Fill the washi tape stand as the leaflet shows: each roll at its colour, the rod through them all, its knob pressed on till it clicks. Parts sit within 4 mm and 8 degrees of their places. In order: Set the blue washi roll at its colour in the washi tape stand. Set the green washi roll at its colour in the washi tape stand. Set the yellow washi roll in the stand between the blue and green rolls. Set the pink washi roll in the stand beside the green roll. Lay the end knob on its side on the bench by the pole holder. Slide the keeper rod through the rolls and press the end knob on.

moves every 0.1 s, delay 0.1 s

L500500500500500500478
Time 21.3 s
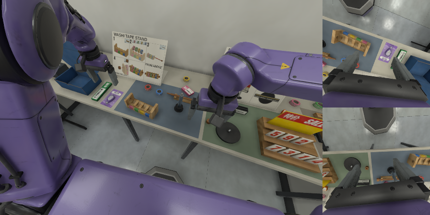C555 R540589299500600500402500522094e610525253 L435591351500600500402500521094e463508277 E512555

L502501501501501500500
L506502503502503499500
L516507509505509498500
L528514517508515497500
L539523524512522496500
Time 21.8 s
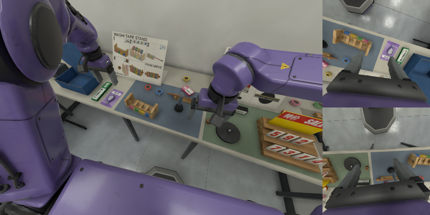C555 R540589299500600500402500522094e610525253 L438593353501600503404500527072e463508277 E512555

L546530529514526494500
L550534531515529492500
L551537531515530490500e481506523
L551538531514530489500
L551539530513530488500
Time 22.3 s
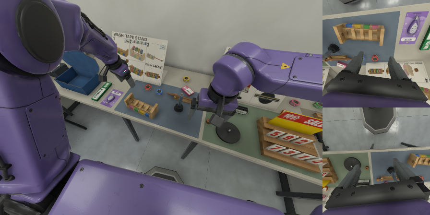C555 R540589299500600500402500522094e610525253 L457606365516597519422501562072e460509282 E512555

L551539531512530486500
L551540530511530485500
L550541530510530484500
L549542530509530484500e469553551
L545540527508528484500e477559547
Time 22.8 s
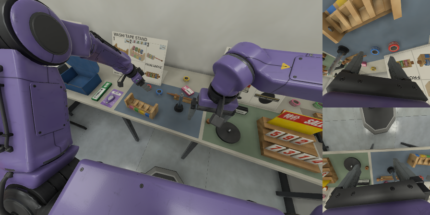C555 R540589299500600501402500522094e610525253 L480623378544587520457501590072e446520301 E512555

L539536524506525485500
L528528517504518488500
L516518511502512492500
L507509505
L502503502501502498500
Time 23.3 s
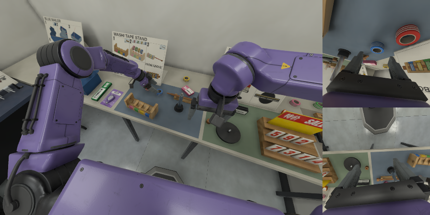C555 R540589299500600500402500522094e610525253 L493636386563577509486501599072e440542316 E512555

hold
hold
hold
L502502500
L504505500
L508512500
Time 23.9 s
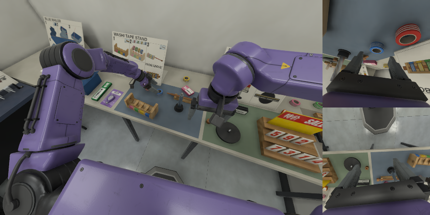C555 R540589299500600500402500522094e610525253 L493637386564576509486500599072e439544317 E512555

L510518501
L510521501
L507520501
L504516500
L502511500
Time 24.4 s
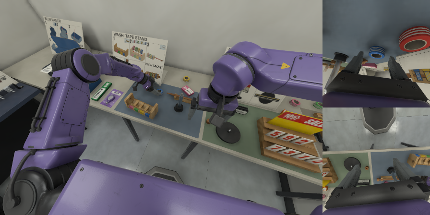C555 R540589299500600500402500522094e609525253 L497643386564577508487500599072e441549319 E512555

L501507500
L500503500500500500466
hold
hold
hold
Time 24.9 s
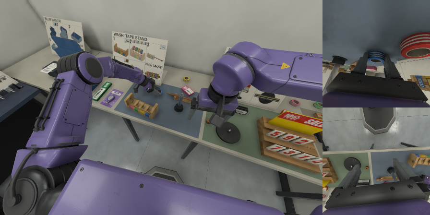C555 R540589299500600500402500522094e610525253 L497647386564577509487500599046e442551320 E512555

hold
Le493502501
Le483505501
L500500500e476509501
Le474512501
Le473514500
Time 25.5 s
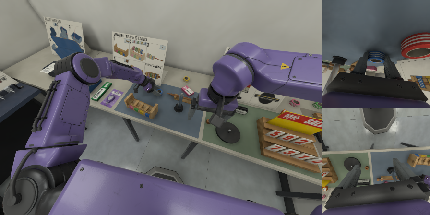C555 R540589299500600500402500522094e609525253 L497647386564577508487500599047e437553320 E512555

Le475515500
L500500500e476517500
Le479516499
L500496500e483510498
L499490500
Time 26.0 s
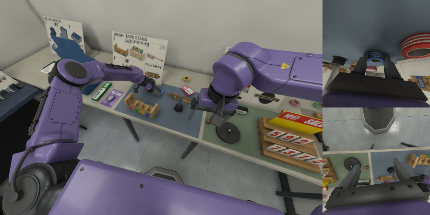C555 R540589299500600500402500522094e610525253 L497647386564577508487500599047e427559320 E512555

L499476498500498501500
L499463496500495504500
L499457494499489508500
L498460492497482511500
L497469491495477515500
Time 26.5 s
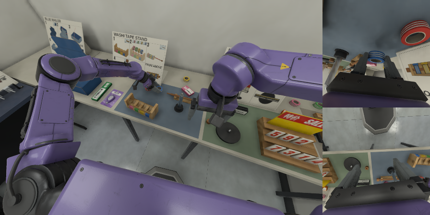C555 R540589299500600500402500522094e610525253 L497637385560579512481500598047e425551318 E512555

L496475491493473516500
L495480491491471517500
L494481490490470517500
L493483488489470516500e555471476
L493484486488470515500e551480477
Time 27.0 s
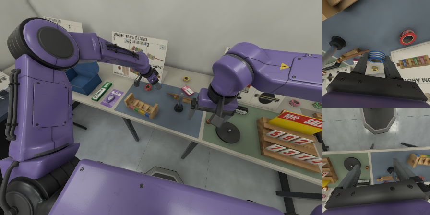C555 R540589299500600500402500522094e609525253 L495626381535591521446501584047e442529309 E512555

L493486484487470514500e545488481
L493488483486470513500e539495485
L493490482484470512500
L493493480483470510500
L493495479482470508500
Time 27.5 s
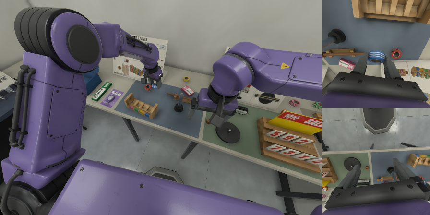C555 R540589299500600500402500522094e609525253 L492620375508599512415501552047e460523301 E512555

L493497479482470506500
L494498479482470505500
L493500479481471503500
L493501478481471501500
L493503478481471499500
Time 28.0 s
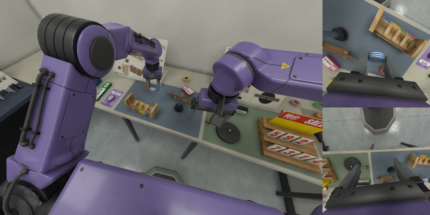C555 R540589299500600500402500522094e609525253 L489618366499599487401500510047e464526302 E512555

L494504479481470498500
L494505479481470496500
L494506480481470495500
L494506480482471493500
L494507480483471491500
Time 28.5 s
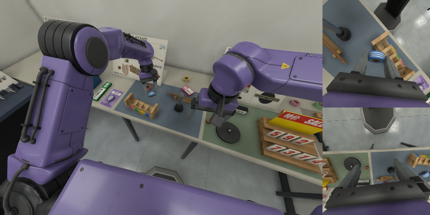C555 R540589299500600500402500522094e609525253 L487620357514592463406500466047e458529307 E512555

L494508480484471490500
L495509481485471489500
L495510482486471488500
L496511484488472487500
L496511486489473487500e467501500
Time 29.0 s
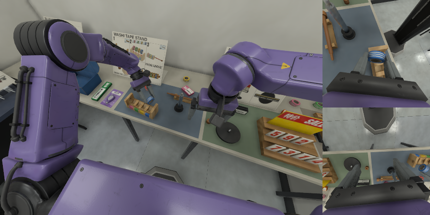C555 R540589299500600500402500522094e610525253 L484624349545577455429500430047e445529309 E512555

L497509490492478489500
L497506494495485492500
L499503497498492496500
hold
hold
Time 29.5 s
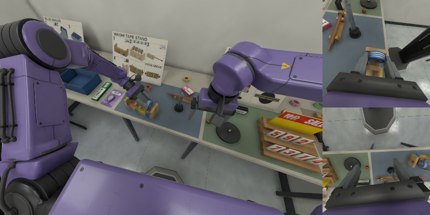C555 R540589299500600500402500522094e610525253 L483627345567564464452500412047e434530309 E512555

hold
L499501500
L499503500
L499507500
L500511500
L500514500499499500500
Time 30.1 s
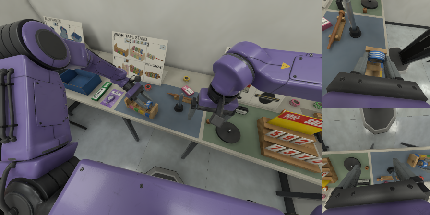C555 R540589299500600500402500522094e610525253 L483628344568564464453500412047e434530309 E512555

L500515500
L500514501
L500512500
L500508500
hold
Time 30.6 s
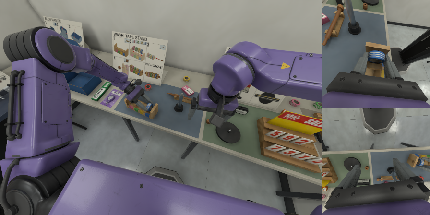C555 R540589299500600500402500522094e610525253 L483634345568564464454499411047e434534312 E512555

L500502500
hold
hold
hold
L500500500500500500520
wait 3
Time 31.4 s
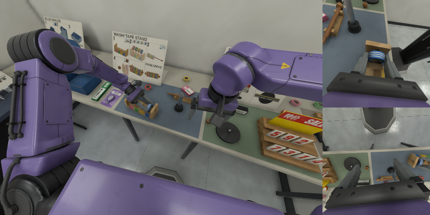C555 R540589299500600500402500522094e610525253 L483635345568564464454499411047e434535312 E512555

hold
hold
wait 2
L500499500
L500497500
L499492500
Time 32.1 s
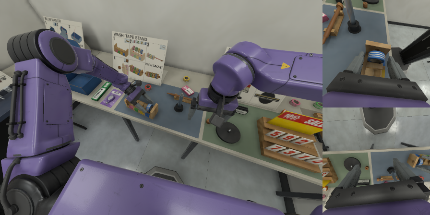C555 R540589299500600500402500522094e610525253 L483635345568564464454499411067e434535312 E512555

L498483500
L498474497500500500505
L504467485
L513466471e502466475
L523470456e506463470
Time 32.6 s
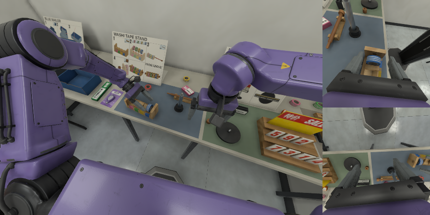C555 R540589299500600500402500522094e610525253 L483626342568564464454500411072e433530308 E512555

L528476448e508466470
L526484452500501500500e507474474
L520490463e505482481
L511495479e503491490
L505498491
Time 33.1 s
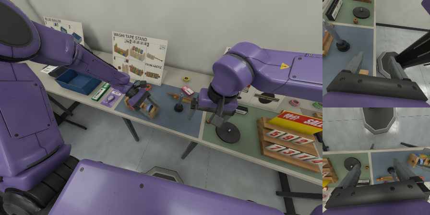C555 R540589299500600500402500522094e609525253 L493618324568565465454500411072e435517297 E512555

hold
L501500499
hold
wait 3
R500496500e500496500 L500496500e500497500
R500489500e500490500 L500489500e500490500
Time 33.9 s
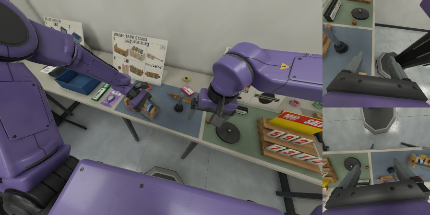C555 R540589299500600500402500522094e610525253 L494618323568564464453500412072e436516296 E512555

R500480500e500481500 L500480500e499481500
R500473499e500475499 L500473500e499474499
R500468499e499471499 L500468499e499471497
R500468500e499471499 L500468500e499471497
R500470500e499472499 L500471500e500472498
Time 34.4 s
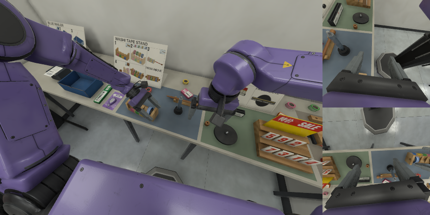C555 R540588299500600500402500522094e610526253 L494616323568564464453500412072e435516295 E512555

R500473500e500474500 L500474500e500474500
R500474500e500474500 L500474500e500474500
R500474500e500474500 L500474500e500474500
R500475500e500474500 L500474500e500474500
R500475500e500474501 L500475500e500474501
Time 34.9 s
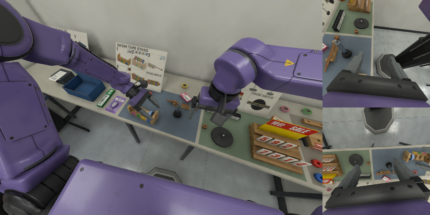C555 R540587299500600500402500522094e609526253 L494616323568564464453500412072e435516295 E512555

R500477500e500474501 L500477500e501475502
R500481500e501477502 L500481500e501478504
R500489500e501485502 Le501486503
hold
hold
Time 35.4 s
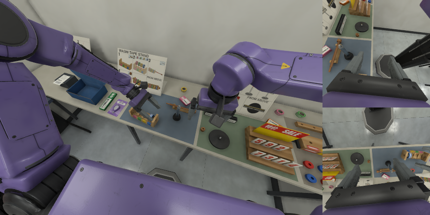C555 R540589299500600500402500522094e610525253 L494618323568564464453500412072e436516296 E512555

hold
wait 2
B500500503
B500500508
B500500515
B500500521
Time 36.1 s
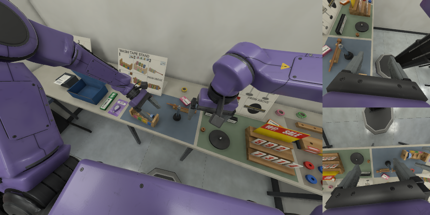C555 R540589299500600500402500522094e609525253 L494618323568564464453500412072e435516296 E512555

L498500500 B500500528
B500500534
R499500500 B500500539
B500500545
B500500551
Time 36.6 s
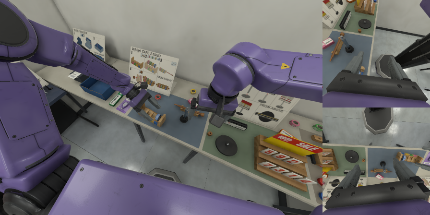C555 R540589299500600500402500522094e610525253 L494618323568564464453500412072e435516296 E512555

B500500556
R499499500 B500500560
B500500565
L499499499 B500500570
R499500500 B500500574
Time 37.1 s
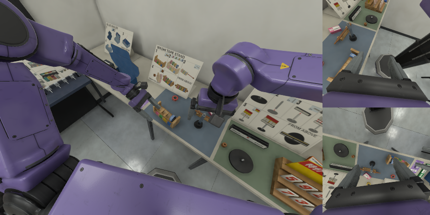C555 R540589299500600500402500522094e609525253 L494618323568564464453500412072e435516296 E512555

B500500577
B500500580
B500500582
L500500500 B500500585
B500500587
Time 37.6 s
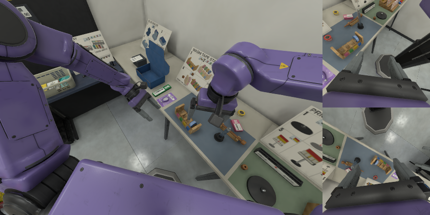C555 R539589299500600500402500522094e609525253 L493618322568564464453500412072e435516296 E512555

L500500500500499500500 B500500588
B500500589
B500500589
B500500589
B500500589
